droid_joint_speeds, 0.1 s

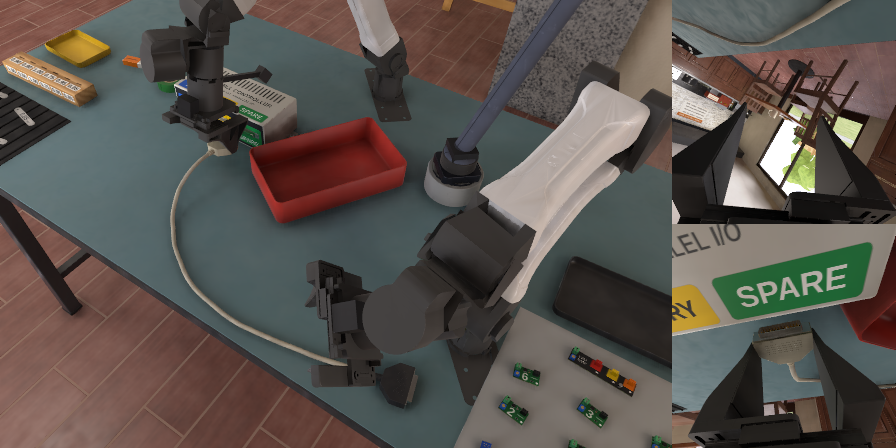R joints 27 26 89 53 85 -21, 413 -119 45, 15 17 -97, -76 65 0, 54. L joints -35 -42 148 31 49 -11, 289 330 110, 79 -25 -56, 5 94 -34, 75. Camera 322 619 665, -11 -64 -76, -99 14 3

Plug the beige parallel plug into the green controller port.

[0.06, -0.18, 0.27, -0.01, 0.00, 0.06, 0.41, 0.00, 0.00, 0.00, 0.00, 0.00, 0.00, 0.00]
